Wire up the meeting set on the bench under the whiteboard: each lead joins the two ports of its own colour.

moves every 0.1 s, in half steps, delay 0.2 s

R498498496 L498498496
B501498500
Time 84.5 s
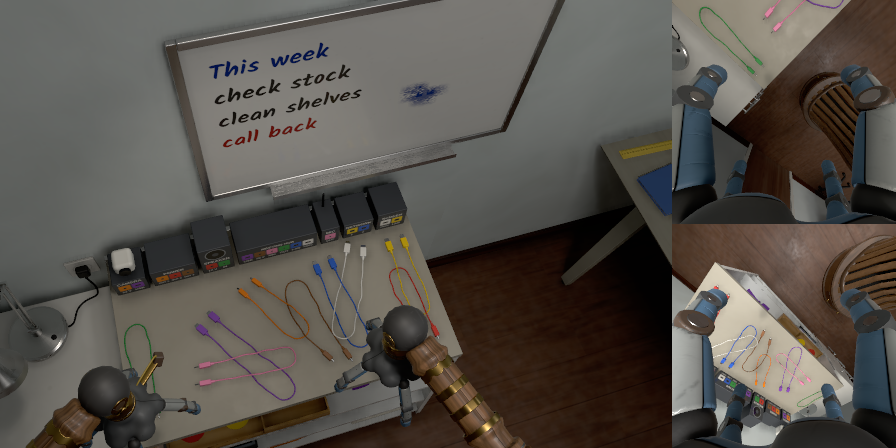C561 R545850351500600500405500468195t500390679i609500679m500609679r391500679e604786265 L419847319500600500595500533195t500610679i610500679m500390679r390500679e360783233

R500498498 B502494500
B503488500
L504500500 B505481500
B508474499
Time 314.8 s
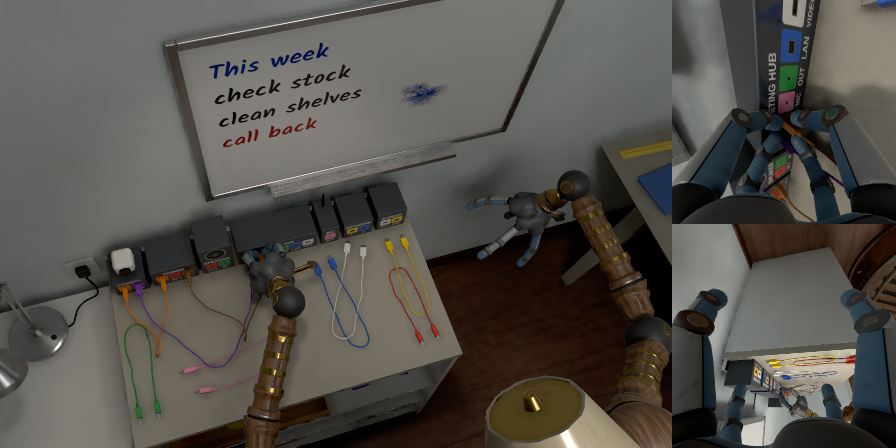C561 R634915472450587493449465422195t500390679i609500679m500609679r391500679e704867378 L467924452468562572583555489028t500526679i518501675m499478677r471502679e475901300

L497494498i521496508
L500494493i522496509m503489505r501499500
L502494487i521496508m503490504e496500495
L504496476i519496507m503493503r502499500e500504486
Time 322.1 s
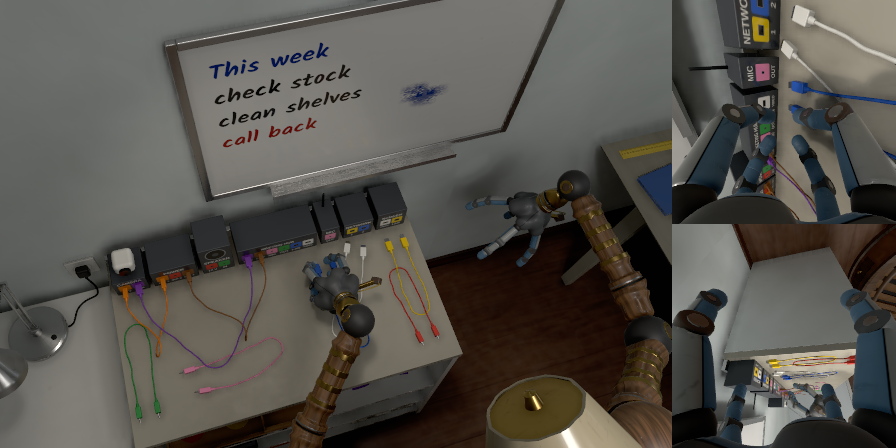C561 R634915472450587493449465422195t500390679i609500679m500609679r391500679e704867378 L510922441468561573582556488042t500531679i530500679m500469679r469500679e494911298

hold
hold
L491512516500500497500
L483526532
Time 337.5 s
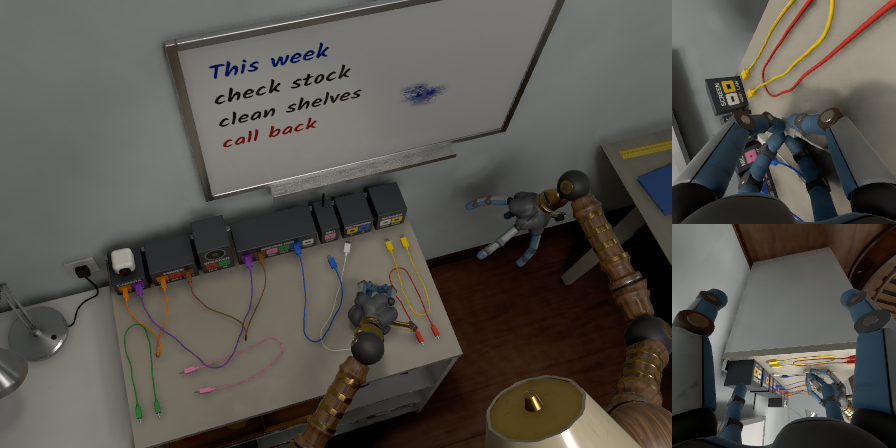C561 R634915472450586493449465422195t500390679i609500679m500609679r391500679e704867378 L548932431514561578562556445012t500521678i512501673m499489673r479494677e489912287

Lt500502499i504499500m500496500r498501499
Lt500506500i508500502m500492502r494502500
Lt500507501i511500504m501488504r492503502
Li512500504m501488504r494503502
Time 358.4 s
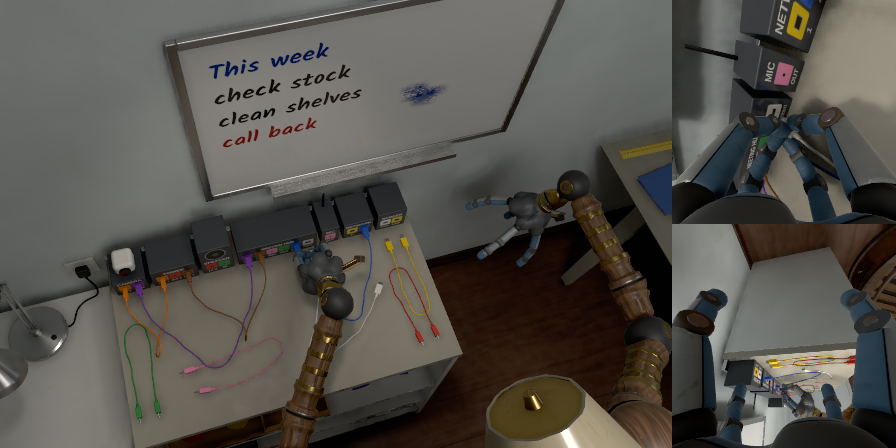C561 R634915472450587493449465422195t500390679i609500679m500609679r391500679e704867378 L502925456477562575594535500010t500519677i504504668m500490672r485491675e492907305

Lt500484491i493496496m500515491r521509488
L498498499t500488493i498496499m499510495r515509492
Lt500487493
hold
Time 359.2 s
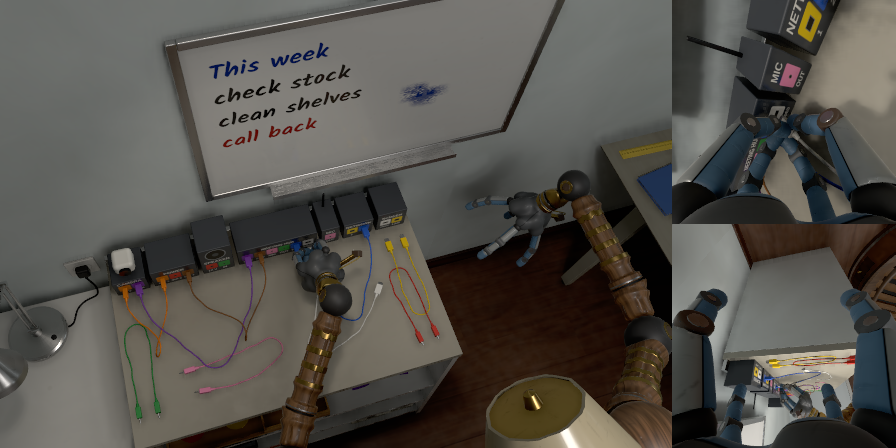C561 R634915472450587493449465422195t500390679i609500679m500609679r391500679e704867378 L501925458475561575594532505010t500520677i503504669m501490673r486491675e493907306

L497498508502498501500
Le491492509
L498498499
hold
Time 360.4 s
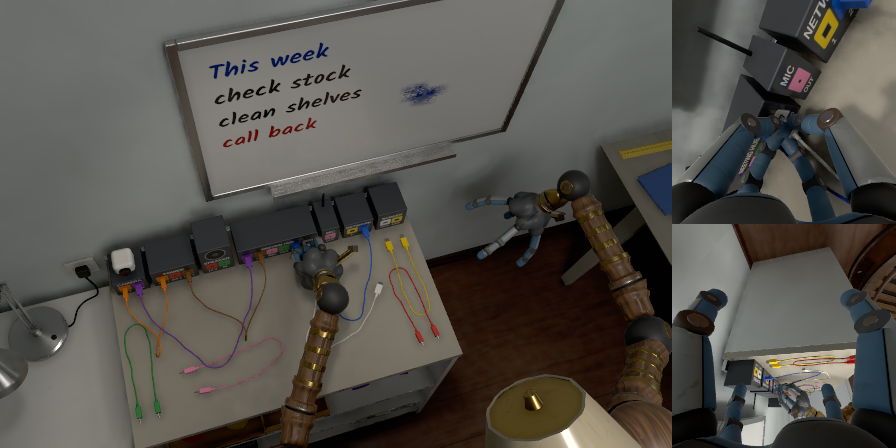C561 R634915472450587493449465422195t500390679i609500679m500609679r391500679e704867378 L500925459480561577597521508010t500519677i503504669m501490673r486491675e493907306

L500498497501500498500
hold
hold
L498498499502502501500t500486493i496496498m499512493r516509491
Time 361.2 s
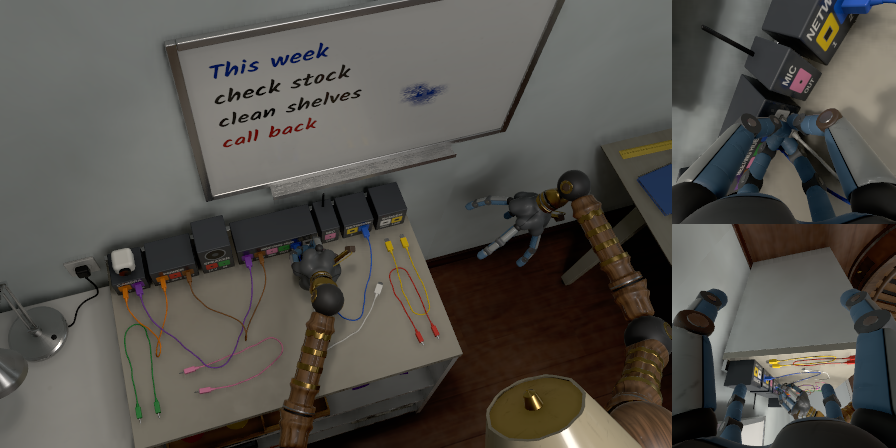C561 R634915472450587493449465422195t500390679i609500679m500609679r391500679e704867378 L500925460483560578598519507010t500519678i503504669m501490673r486490675e493907305

L497500505
L497500505t500483490i492496495m499516490r520510487
L495500507t500481489i490496493m499518488r523510485
L494502508t500479487i487496491m499521485r526510483
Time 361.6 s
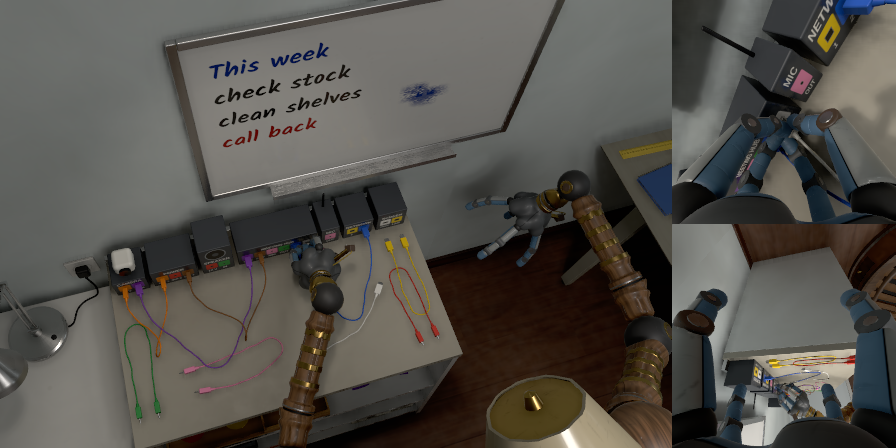C561 R634915472450586493449465422195t500390679i609500679m500609679r391500679e704867378 L500925460483560578598519507010t500519678i503504669m501490674r486490675e492907306

L494502508
L496502509
L495502511
L494504513
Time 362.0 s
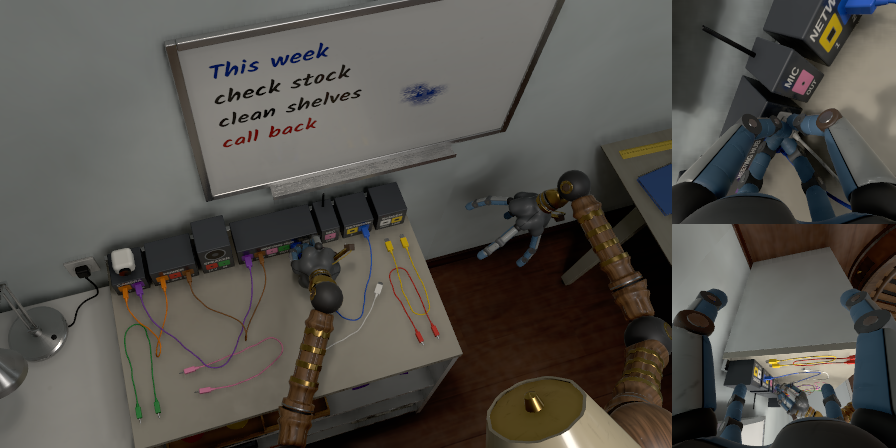C561 R634915472450586493449465422195t500390679i609500679m500609679r391500679e704867378 L500925461483560578598519507009t500519678i502504669m502490673r488490675e492906307

L494504513
L495502507i497496498m494518487r520511486
Lt500487492i503496504m492513490
Lt500491495i508496508m492508495r512509492
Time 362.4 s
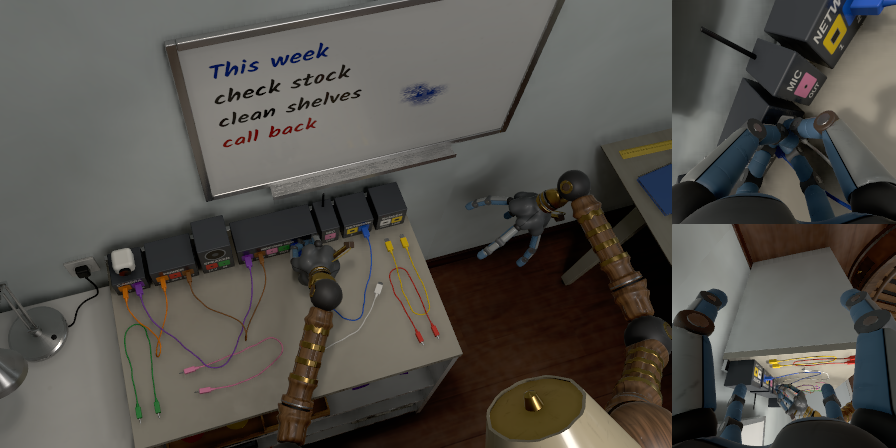C561 R634915472450587493449464422195t500390679i609500679m500609679r391500679e704867378 L500926464483560578598519507000t500511674i489504659m508497670r493491672e491905308

Lt500493497i510496510m492505498r510509495
Lt500493498i511495512m492504501r508509498
Lt500494499i512495513m492502502r507509499
Lt500495499i513495513m492501502r506509499
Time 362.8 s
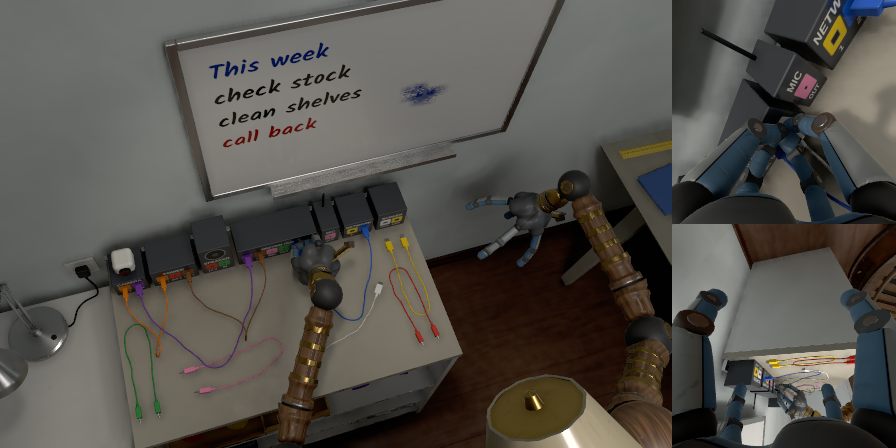C561 R634915472450586494449465422195t500390679i609500679m500609679r391500679e704867378 L500925463483560578598519507000t500511676i490505661m508497671r493491673e491905308

Lt500495499i514495513m493500502r505509500
Lt500495499i515495513m493499502r504509500
Lt500496499i516495513m493498503r502509501
Lt500499500i522497514m496492505r496504503
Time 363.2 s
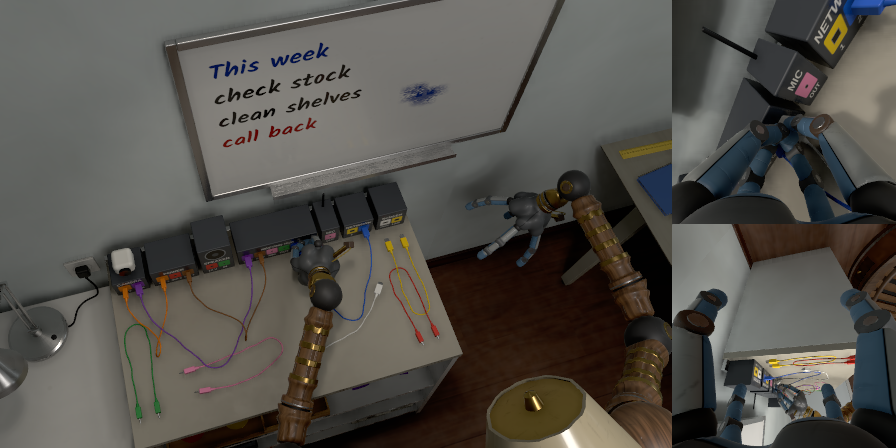C561 R634915472450586493449465422195t500390679i609500679m500609679r391500679e704867378 L500925463483560578598519507000t500513679i490505665m507496674r492491676e491906308

Lt500504499i527497514m496486505r489505503
Lt500504498m496485504r486507502
Li524496512m495484504r486509502
Lm494487504r496506500
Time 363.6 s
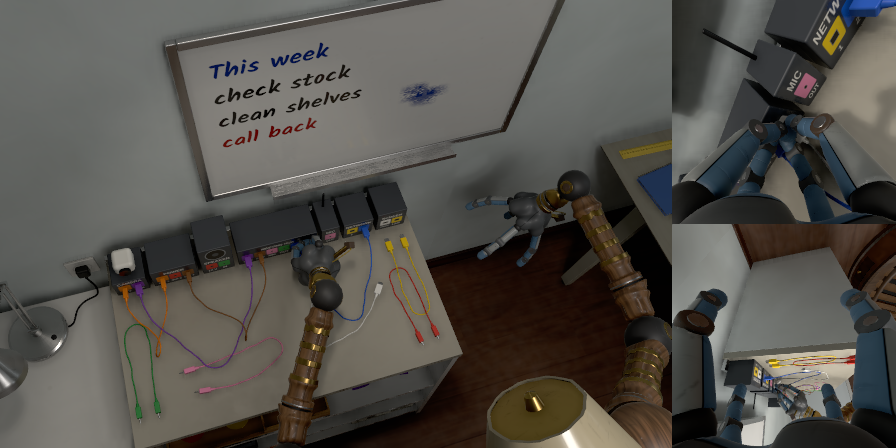C561 R634915472450586493449465422195t500390679i609500679m500609679r391500679e704867378 L500926463483560578598519507012t500520680i505504673m503488676r482496679e492906308

Li508497503m496488504r501503500
L496496499t500502500i512496504m497487504r500501500
L499484487500500503500t500508500i520496504m499481503r494500500e493498500
L505472469499502509500t500511500i526496504m499477503r490500500
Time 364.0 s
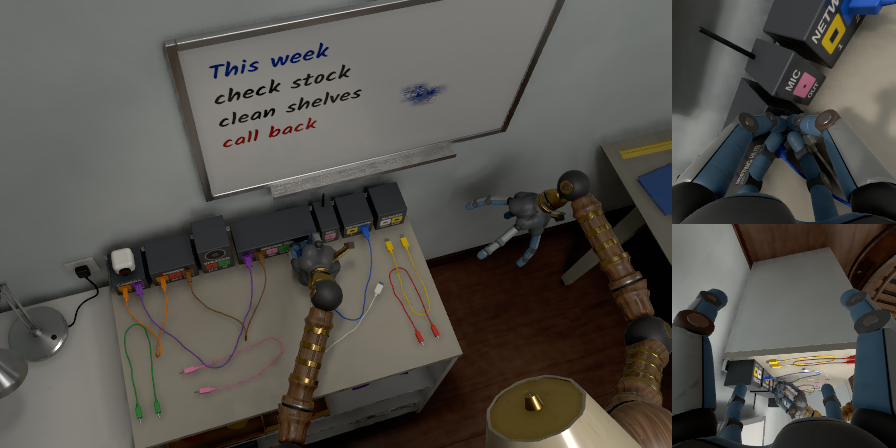C561 R634915472450587493449465422195t500390679i609500679m500609679r391500679e704867378 L500925462483560578598520507020t500519679i513501676m499480678r480500679e492906308

L514466451496506517500i525497503m500485501
L527468441492508521500i512500501m502500499
L531472431492508526500i498501500m502507499e510514475
L534474426491510528500i492502499e509514472
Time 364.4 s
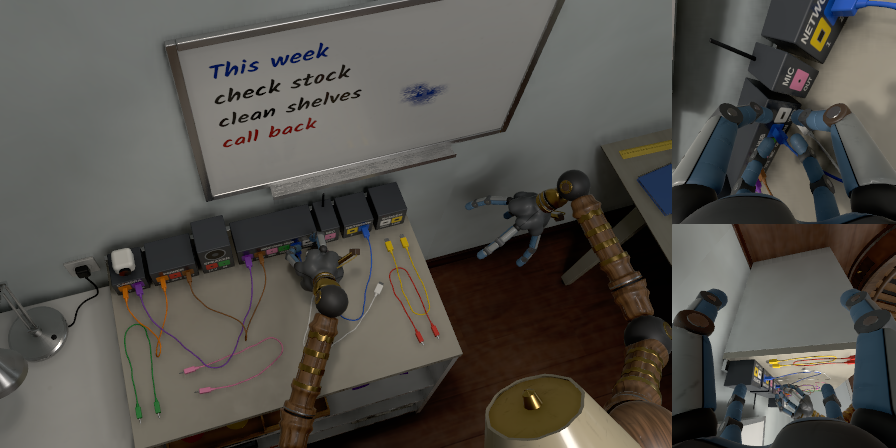C561 R634915472450587493449465422195t500390679i609500679m500609679r391500679e704867378 L503919453479560577595530502047t500529678i538498680m499462680r471500679e493908303

L531480431489510526500e513514475
L526486438489508526500m500502500e514510480
L522492447490506522500
L517494461491506516500
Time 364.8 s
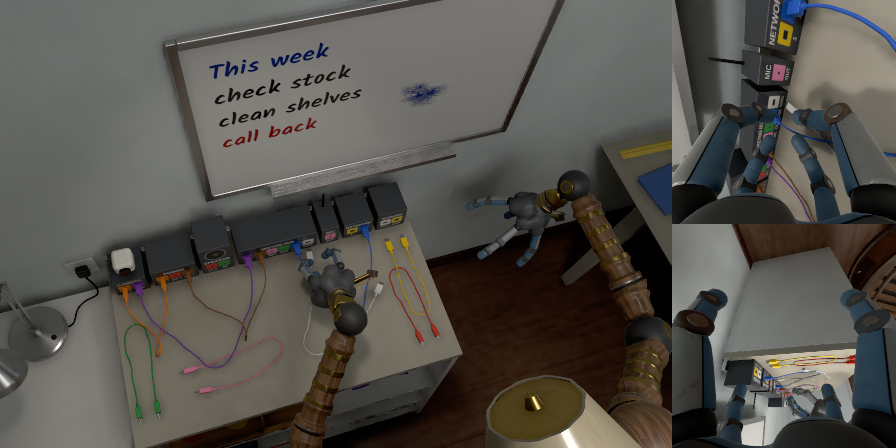C561 R634915472450586493449465422195t500390679i609500679m500609679r391500679e704867378 L510915439472561575587549492041t500530678i530500679m500469679r471500679e496912295

L513498475494504508500
L505498486498500503500
L500500493499500502500
hold
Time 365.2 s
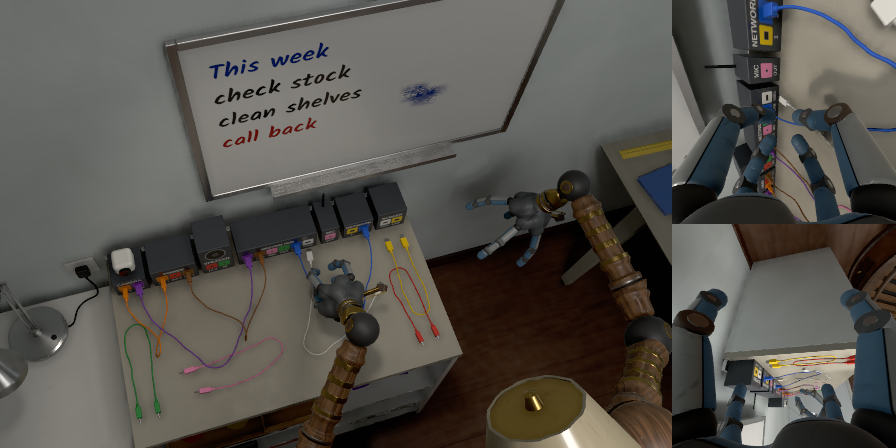C561 R634915472450586493449465422195t500390679i609500679m500609679r391500679e704867378 L513914433470561573582555488040t500530678i530500679m500470679r471500679e499914293

hold
L490494508492494494500t500499500i498500500m500503500r502500500
L483492520482490490500t500493500i493500500m500508500r508500500
L478500531479488488500t500494500i494500500m500506499r505500499
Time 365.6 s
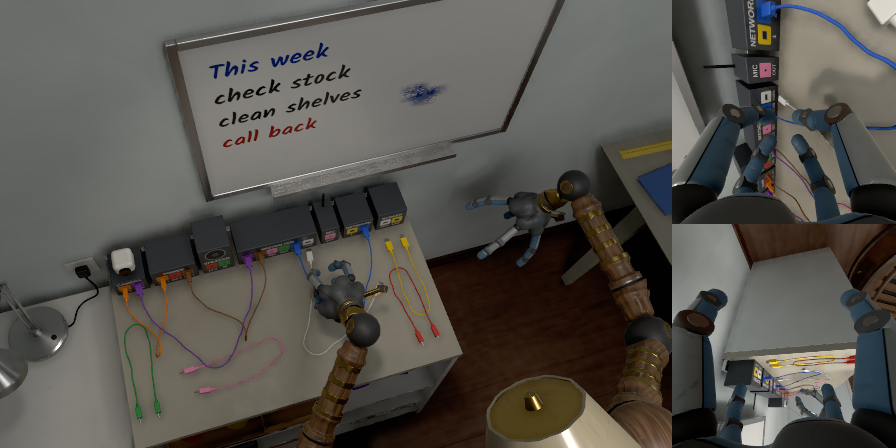C561 R634915472450587493449465422195t500390679i609500679m500609679r391500679e704867378 L512914433469564571583554488039t500529678i530500679m500470679r471500679e497912296

L475512536479488488500t500497499i495500498m500506497r506500497
L476518534480488491500t500499500i499500500m500502500r502500500e472456571
L479522530483490493500t500496501i496500501m500503501r503500501
L483522520489494495500t500497501i498500502
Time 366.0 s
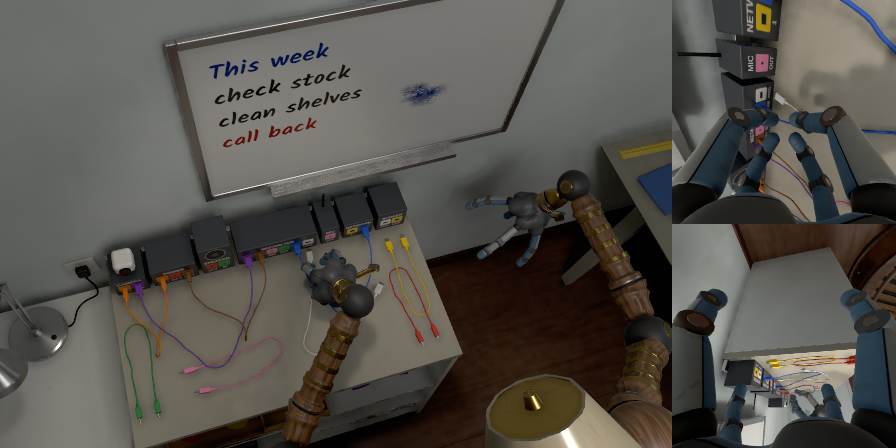C561 R634915472450587493449465422195t500390679i609500679m500609679r391500679e704867378 L507917441469577556589545488027t500524678i524500678m500478677r477500677e490903313

L489522512493498495500t500496500i495500500m500504500r504500500
L494514505497498498500t500497498i495500497m500505498r505500498
L497506500t500493497i490500495m500510495r510500495
L498500499t500499499i497500499m500502499r502500499
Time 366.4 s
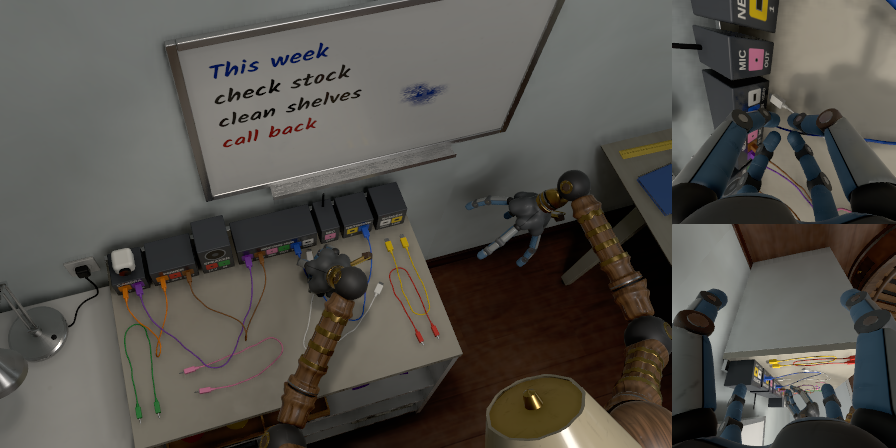C561 R634915472450587493449465422195t500390679i609500679m500609679r391500679e704867378 L505922445469581550590541488019t500520679i520500679m500481679r481500678e489900318

Lt500497499i494500498m500505498r505500498
Lt500495497i492500496m500508496r507500496
Lt500493496i490500494m500510494r510500494
L498502499t500504503i507500504m500494504r494500504
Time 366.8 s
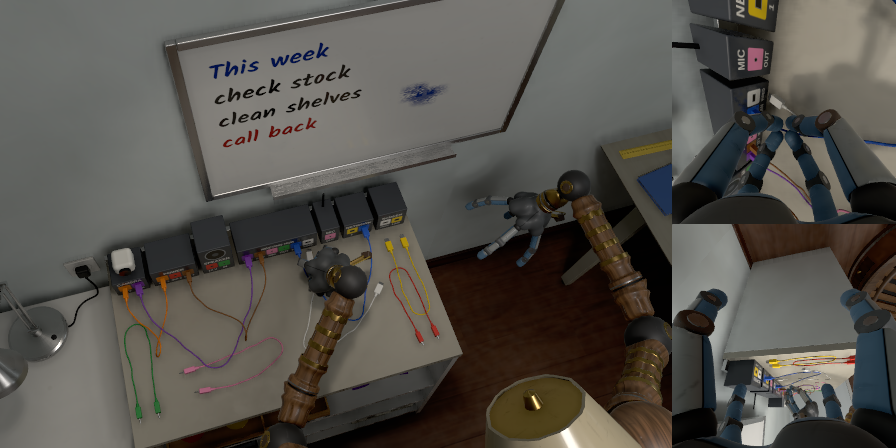C561 R634915472450586493449465422195t500390679i609500679m500609679r391500679e704867378 L504922445469581550590542488006t500514675i511500675m500488675r488501675e489900318

L490518510m500492504
L485534521
L485536521i503500501
L490532515e497496505
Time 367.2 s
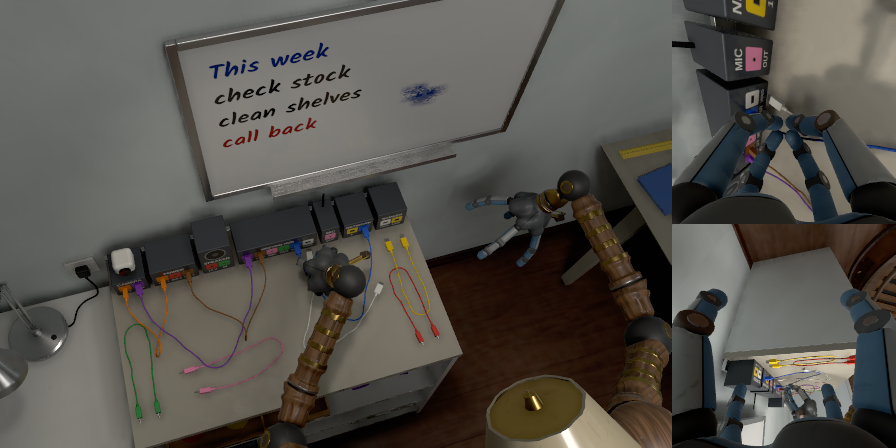C561 R634915472450587493449465422195t500390679i609500679m500609679r391500679e704867378 L502928448469581550590542488017t500519679i519500679m500482678r482501679e490899319

L495526507
L497518500
L498510499500502500500m500499501
L498506499500502500500
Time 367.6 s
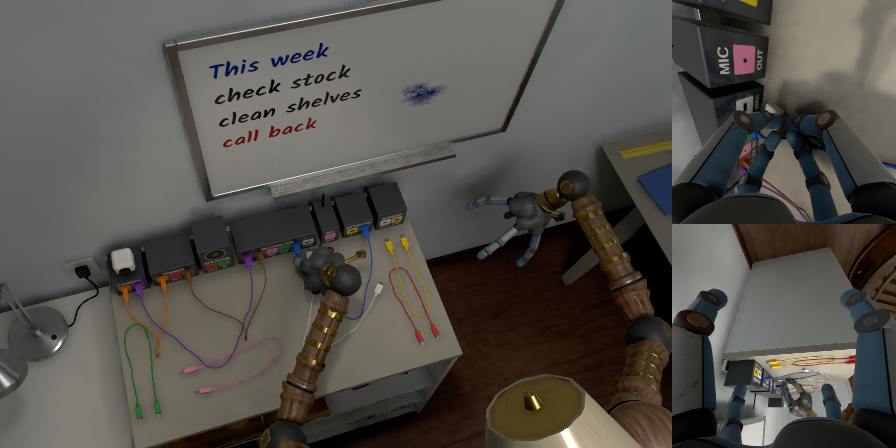C561 R634915472450587493449465422195t500390679i609500679m500609679r391500679e704867378 L502932450469581550590542488017t500518679i519500679m501481678r482500679e490899319

Lr499500500
Lt500502501
Lt500499501i498500500m499503500r503500500
L500506497t500496501i496500500m499505500r505500500
Li495500500m499505500
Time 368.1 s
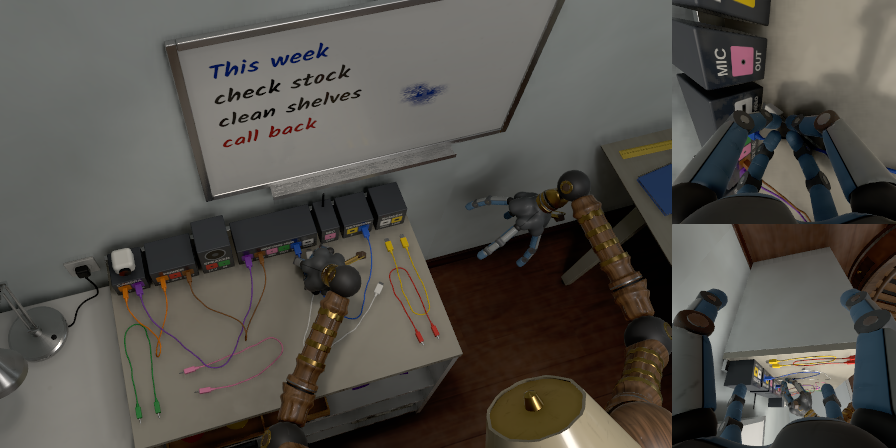C561 R634915472450586493449465422195t500390679i609500679m500609679r391500679e704867378 L502933450469581551590542488014t500516678i518500679m501482679r483500679e490900318

Lt500496501i495500500m499506500r505500500
Lt500496501i495500500m500505500r505500500
Lt500496500i495500500m500506500r506500500
Lt500495499i494500499m500506499r506501499
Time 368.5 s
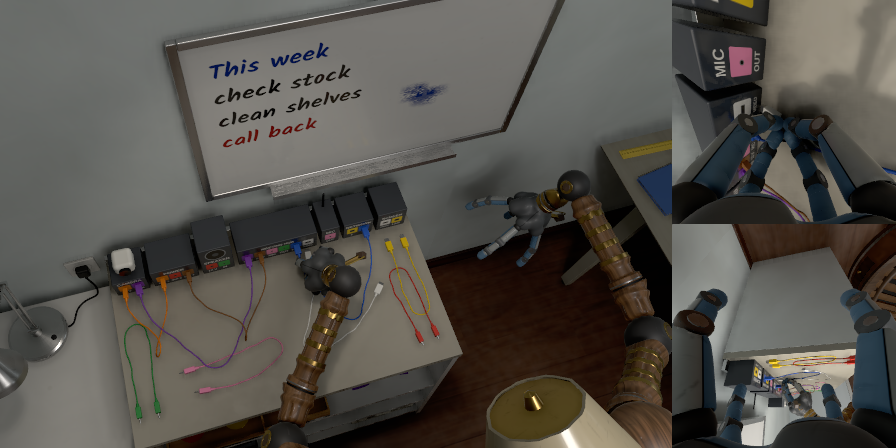C561 R634915472450587493449465422195t500390679i609500679m500609679r391500679e704867378 L502933450469581550590542488003t500510679i514500680m500487680r487499680e490900318

L497504498t500494500i493500499m500508501r505501500
Lt500493500i491500500m500509500r502501498
Lt500495500i490501500m499511498
Lt500498498i488501498m499511496r505502498
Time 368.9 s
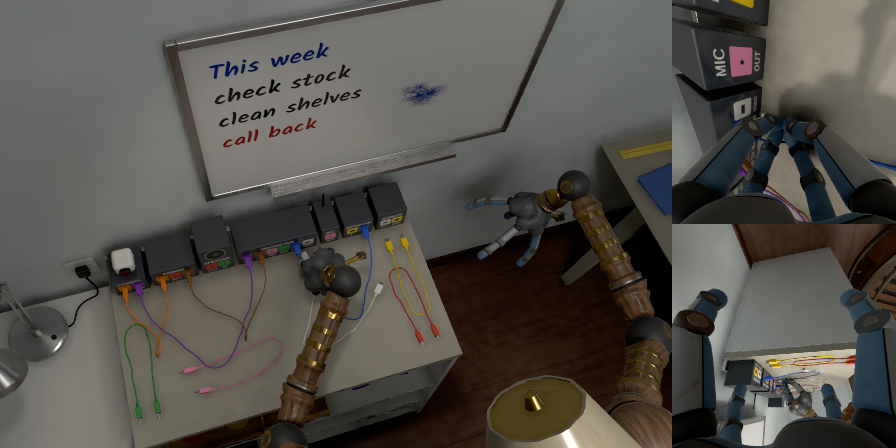C561 R634915472450586493449465422195t500390679i609500679m500609679r391500679e704867378 L502933450469581551590542488000t500508681i513499682m501488684r488498681e490900318

Lt500492495i487501491m500514493r512501495
Lt500487493i481501487m500520489r518501491
Lt500484492i478501484m500524487r521501488
hold
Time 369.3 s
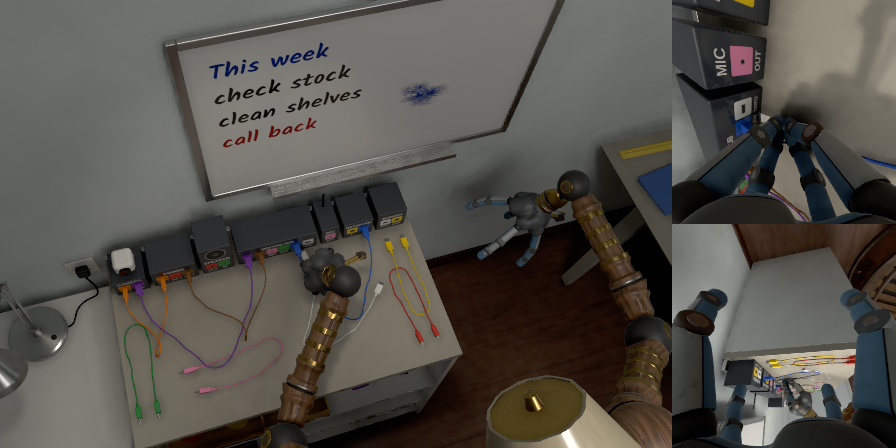C561 R634915472450587493449465422195t500390679i609500679m500609679r391500679e704867378 L501933450469581551590542488000t500507681i512499683m500490684r489499681e490900318

hold
L497506498
hold
L497508498t500486492
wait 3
L500506497
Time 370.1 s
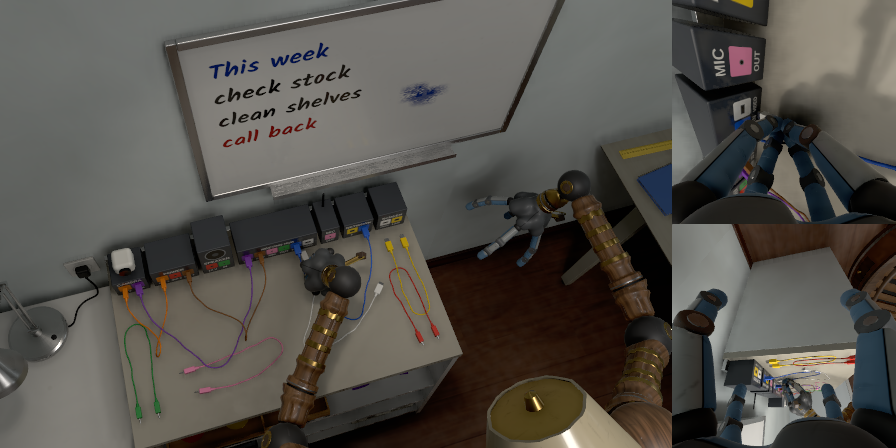C561 R634915472450586493449465422195t500390679i609500679m500609679r391500679e704867378 L502933450469581551590542488000t500506681i512498682m500490684r489498681e490900318

L503502495500502500500
L511496491500506500500
L524494483498510499500
L537494479500516500500
L544496475500520500500t500489494i482502490m500519490r516502491
L549500471500522500500t500492496i486502493m500514493r512502494e502512480
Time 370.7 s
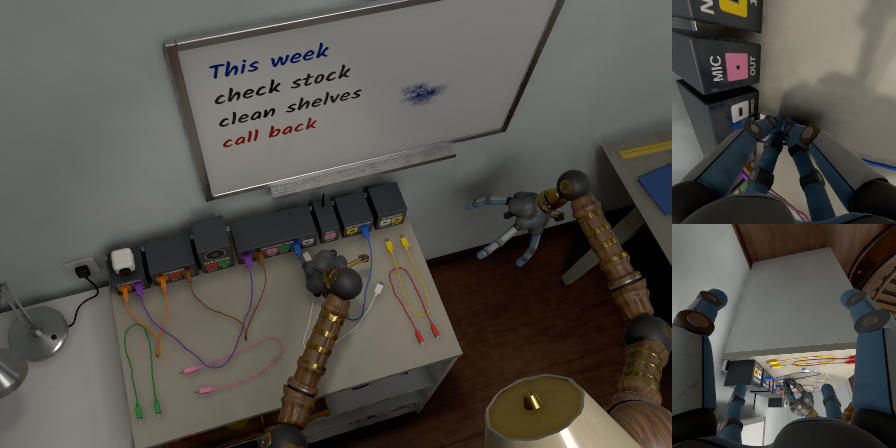C561 R634915472450587493449465422195t500390679i609500679m500609679r391500679e704867378 L506933448473581552589542482000t500506681i512498682m500490684r489498681e491902315

L544500475500520500500t500491495i485502492m500516492r514502493e501508481
L535500481501516498500t500489494i483501490m500518490r516502491e503506485
L525504486501512498500t500490494i484501491m500516491r514501492
L512506489500506500500t500492496i486501493m500514493r513501494
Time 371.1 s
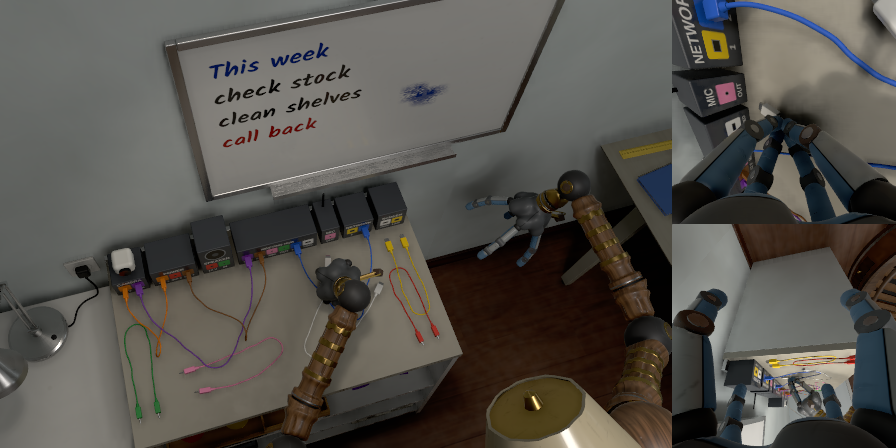C561 R634915472450586493449465422195t500390679i609500679m500609679r391500679e704867378 L516932443481581556585542469000t500507681i513499682m500490684r488498681e492905310

L505504493498502499500t500497497i491502494m500509495r508502495
Lt500506498i500502496m499500496r499503497
Lt500513500i505502497m499491497r493503498
Lt500512500i505501498m499492496r493502499
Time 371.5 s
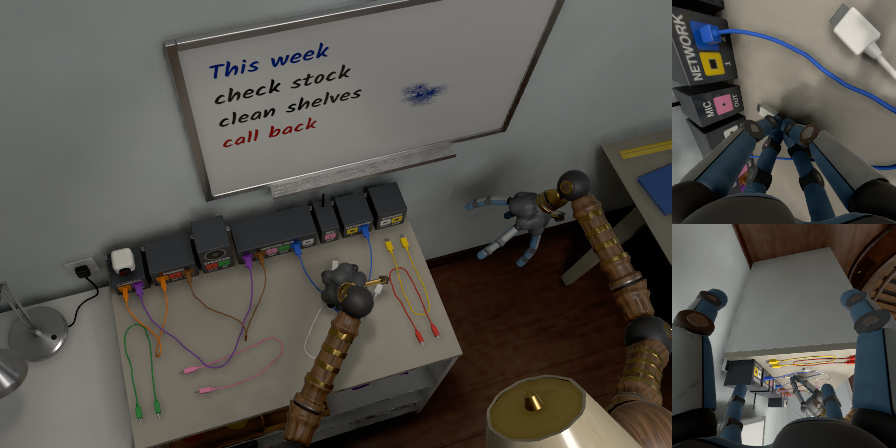C561 R634915472450586493449465422195t500390679i609500679m500609679r391500679e704867378 L519933442483581557584542465000t500507681i513498682m501489684r489497681e492905309

Lt500510500i504500499r493502500
Lt500509501r494501501
Lt500508502r494501501
Lt500508503i501500500
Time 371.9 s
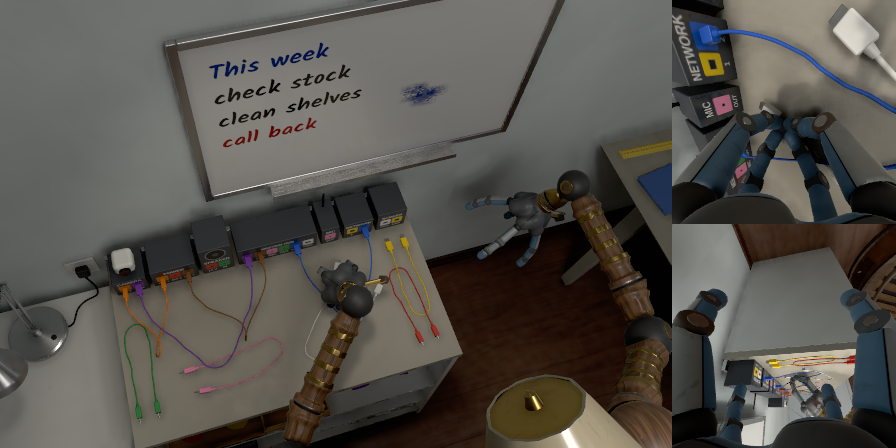C561 R634915472450587493449465422195t500390679i609500679m500609679r391500679e704867378 L519933442484581557584542465013t500515677i518500679m500482679r484499678e492905309

L501500498r495502502
Lt500506503i498500499m500502499r496501501
L500500497t500499500i493500496m500508496r505501498
L500496497t500494497i487500493m500513493r511500494
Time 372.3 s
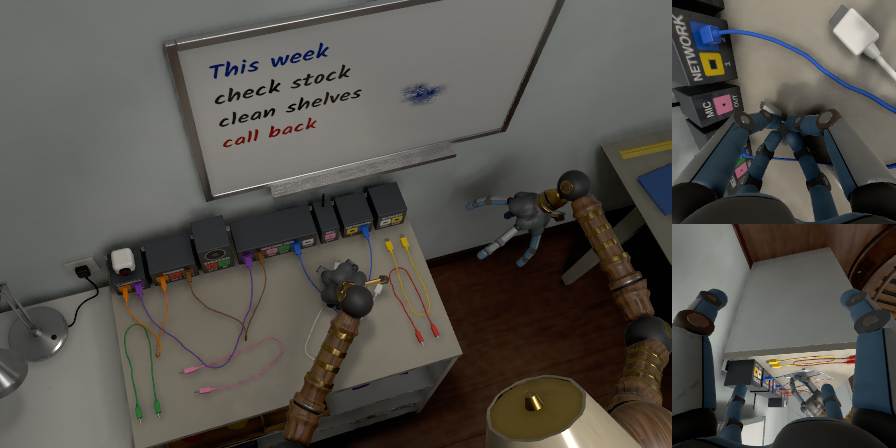C561 R634915472450587493449465422195t500390679i609500679m500609679r391500679e704867378 L519933442484581557584542465017t500518677i519500679m500481679r481500678e492905309

L500482497500500500500t500493496i487500493m500514492r514500493
L498466496t500494497m500509495r510500495
L501454488r506500497
L504450481t500506503i506499503m501494503r494499503
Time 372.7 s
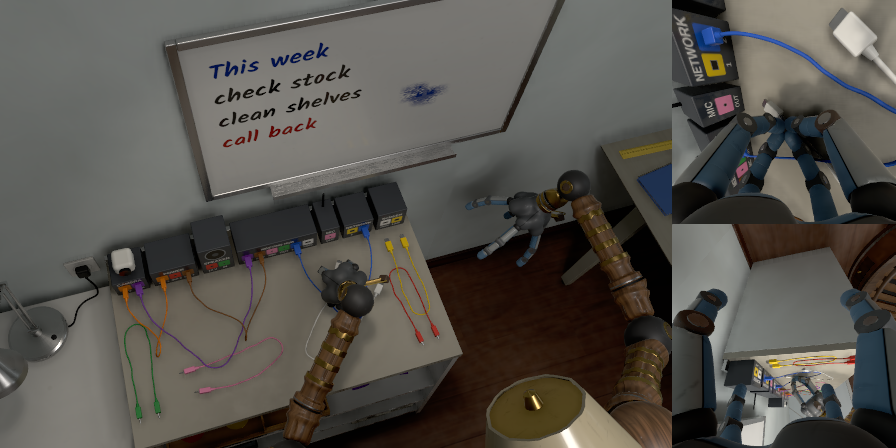C561 R634915472450587493449465422195t500390679i609500679m500609679r391500679e704867378 L519929441484581557584542465004t500514675i510501674m499490675r488501674e492905310

L505452479t500505503i509499504m501491504r493499504e489492509
L504462481t500504503e489492509
L502476487
L500490493i502500501
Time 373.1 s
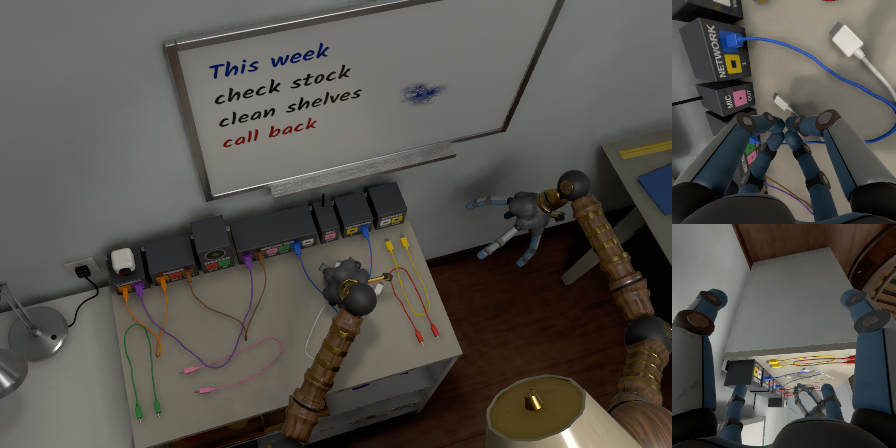C561 R634915472450586493449465422195t500390679i609500679m500609679r391500679e704867378 L520919437484581557584542465016t500518678i517500678m500483678r483500678e490904311

L500496497r499500501
L500498497
hold
hold
